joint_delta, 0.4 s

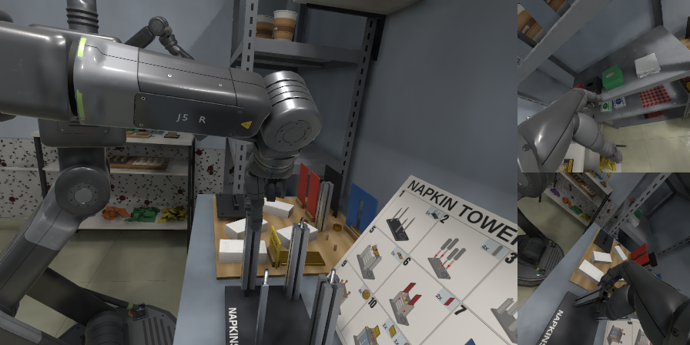R joints 89 110 -93 105 126 -75 -79, 249 -480 180, 2 0 -100, 38 93 1, 21, tips 14 29 124, 23 65 125, 6 65 126, -10 42 56, -22 41 51. L joints -11 89 54 116 92 -95 25, 338 425 400, 0 0 -100, -100 0 0, 96, tips 15 12 123, 21 -106 124, 4 -106 125, -13 -107 122, -28 -104 102. Torso joints 336. Base. Camera 39 -859 399, 46 83 -30, 88 -46 9

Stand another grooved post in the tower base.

R488495465497501539471485t502513497i499494498m499493497r500500500l500500500 L500500500500500500500500 B500500500
